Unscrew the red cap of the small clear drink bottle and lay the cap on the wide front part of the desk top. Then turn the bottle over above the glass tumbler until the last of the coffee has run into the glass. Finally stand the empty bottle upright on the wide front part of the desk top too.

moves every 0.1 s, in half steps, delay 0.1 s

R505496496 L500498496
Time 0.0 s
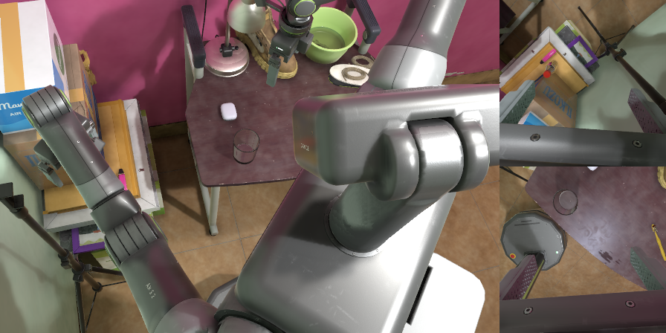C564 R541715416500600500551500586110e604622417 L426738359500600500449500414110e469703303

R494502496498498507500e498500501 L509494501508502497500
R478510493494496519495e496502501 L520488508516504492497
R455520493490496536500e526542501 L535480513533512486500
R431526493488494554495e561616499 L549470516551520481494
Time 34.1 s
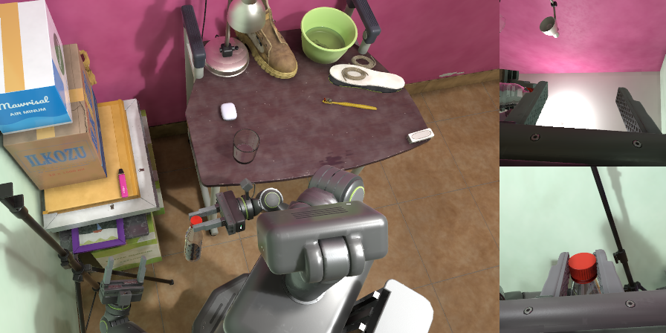C564 R490785343405497468469529590029e596800313 L447816327519433572411458484080e483805257

R502480499e500472500 L500478500e491468505
R502486499e498486501 L500484500e496484501
R502490499e498496501 L502490499e500494500
hold
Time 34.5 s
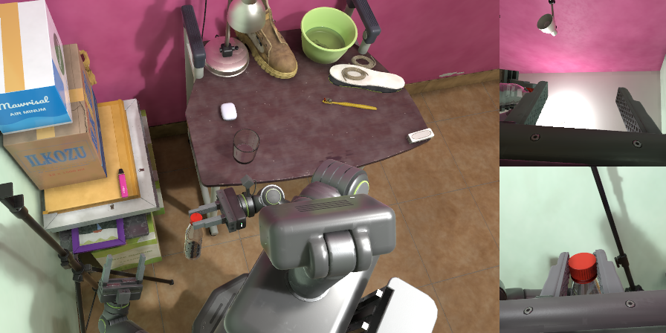C564 R490781343405497468469529590029e596796313 L447812327519433572411458484080e481800257

L502498499
hold
hold
R489496504494500502500 L497502497500500496500
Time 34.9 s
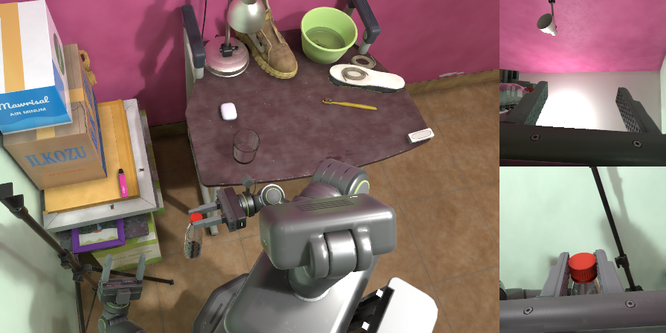C564 R490781343405497468469529590029e596796313 L447812327519433572411458484080e481800257

R472494510488500502500 L493506494499500492500
R453490522480502503500 L493508492499498492500
R438486534472506506500 L493506492500498494500
R427482540467506508500 L496502495500500496500
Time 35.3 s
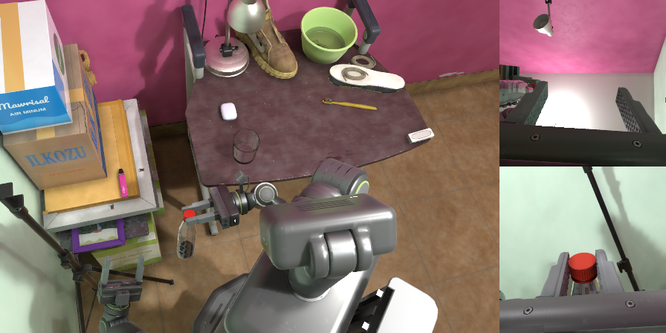C564 R481780346405491470469539587029e587800318 L445814326515432572409463483080e480800257

R423482541466506506500
R419484541466506506500 L502498499
R416490538468504505500 L502498499
R419508530475502503500
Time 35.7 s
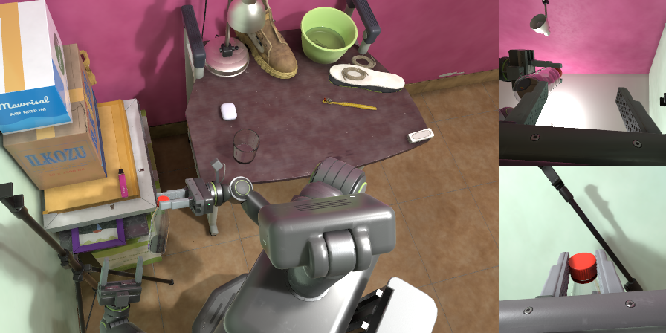C564 R463776355405480477469559575029e570804326 L445814326514432572408464484080e480800258

R429524520483502500500
R450528508
R474524499497500499500
R490514497
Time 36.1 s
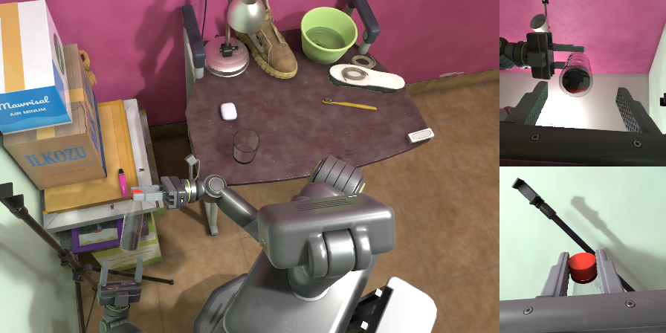C564 R449781359405477480470566568029e561804329 L444814326514432572408464484080e480800258

hold
hold
hold
hold
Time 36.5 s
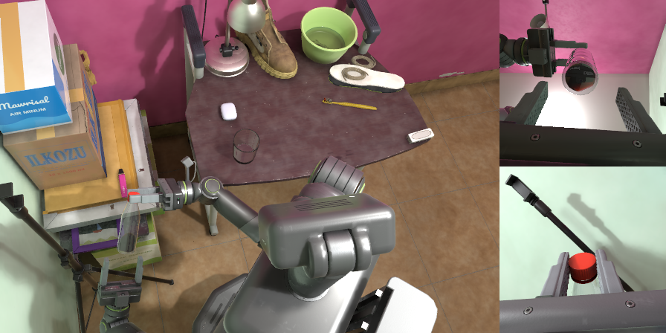C564 R448783358405477480470567568029e561804329 L445814326514432572408464484080e480800258

hold
R504498500 L504496499
hold
R504498499
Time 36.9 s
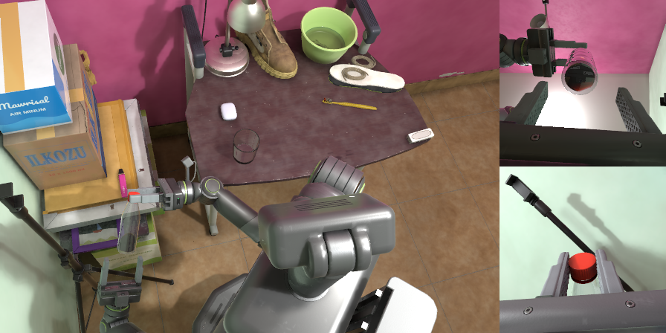C564 R449783359405477480470567568029e561804329 L445814325514432572408464484080e481800257

hold
hold
L503490509500500500497
L508480523502498499494
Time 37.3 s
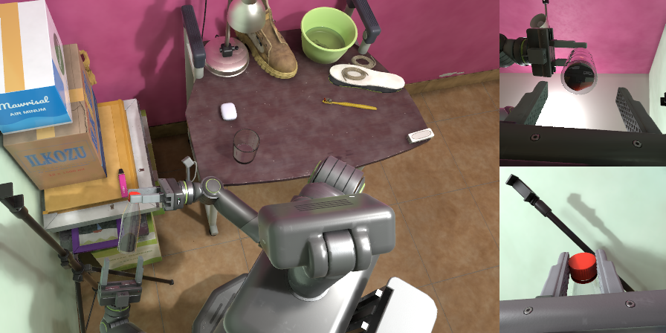C564 R449783358405477480470567568029e562804329 L445814326514432572408464484080e481800257

L511472536503498497500
L515464546505498496500
L512462543
L509468535502500499494
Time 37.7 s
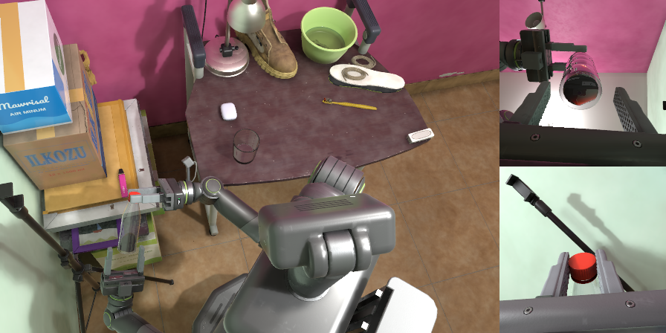C564 R449783359405477480470567568029e562804329 L447807334512430570408466481074e487801261

L506478523
L505486513500498500496
L503492503
L502496499500500500500
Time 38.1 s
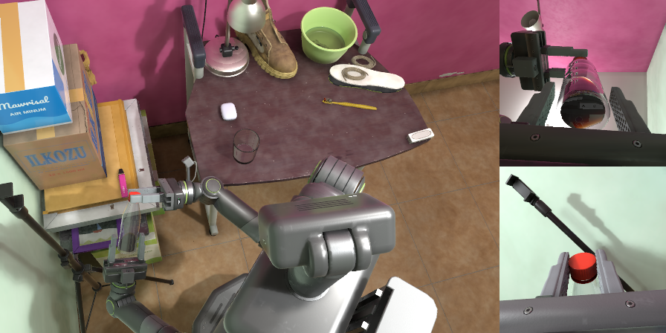C564 R449783359405477480470567568029e562804329 L448803339511429570408466481064e489801263

hold
L502498499500500500494
hold
L502498499500500500494
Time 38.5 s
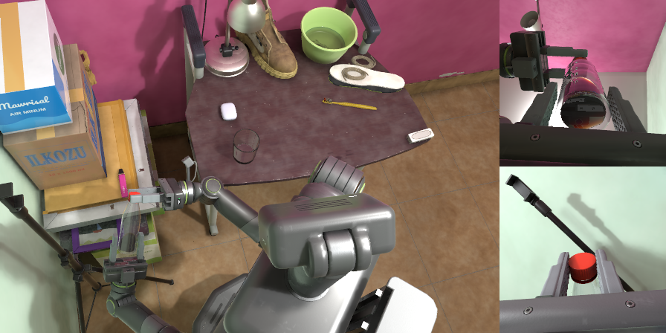C564 R449783359405477480470567568029e562804329 L448803339511429570408467481058e489801263

hold
L502498499500500500494
hold
L499498498500500500494
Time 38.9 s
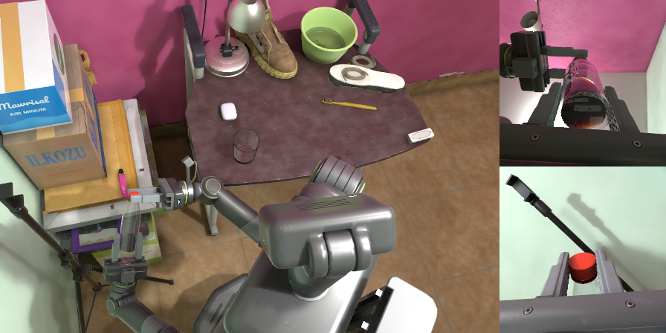C564 R449783359405478480470567568029e561804329 L448803339511430570408466481048e489801262

hold
L500498500502500499494
hold
L499496498501498497494
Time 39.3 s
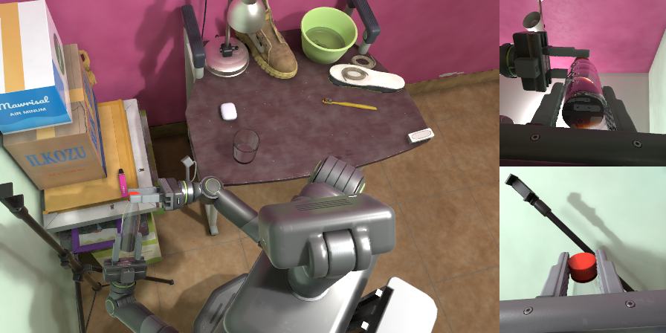C564 R449783359405478480470566569029e561804329 L448803339513430570408465482044e488801263

hold
L499496498501498497504
hold
R504500499500500500523 L500498500
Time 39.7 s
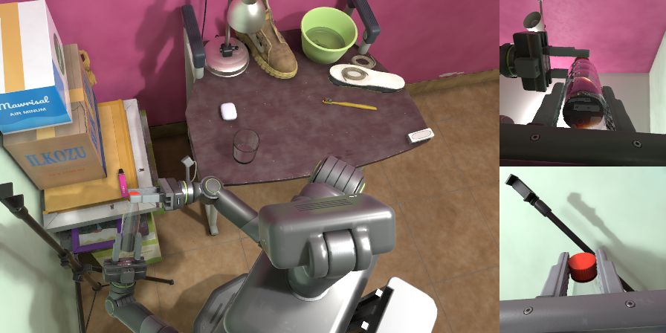C564 R449783358405478480470567568029e561804329 L448803339513430571408465482043e489801262

hold
hold
hold
R502498499
